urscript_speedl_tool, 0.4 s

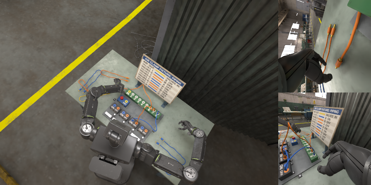R 461 1371 352, -57 82 3, 6 0 100, 14, tips 12 21 104, 13 58 105, 6 36 63, -9 34 55, -18 33 50. L -86 1614 836, -56 80 19, -32 0 -95, 17, tips 13 -19 104, 13 -59 105, 5 -36 63, -8 -34 55, -18 -33 50. Base. Camera 1652, 9 90 42, 100 -10 0

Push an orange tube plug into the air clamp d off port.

speedl(in_tool([0.000, 0.000, 0.000, 0.00, 0.00, 0.00]), a=5) # right
rq_move(212) # right
set_thumb([0.000, 0.000, 0.000]) # right
set_index([0.000, 0.000, 0.000]) # right
set_middle([0.000, 0.000, 0.000]) # right
set_ring([0.000, 0.000, 0.000]) # right
set_little([0.000, 0.000, 0.000]) # right
speedl(in_tool([0.074, -0.007, 0.013, 0.02, 0.16, 0.02]), a=5) # left
rq_move(252) # left
set_thumb([0.001, -0.021, -0.004]) # left
set_index([0.002, 0.017, -0.003]) # left
set_middle([0.000, 0.000, -0.002]) # left
set_ring([0.000, 0.000, 0.000]) # left
set_little([0.000, 0.000, 0.000]) # left
set_base([0.000, 0.000, 0.000])
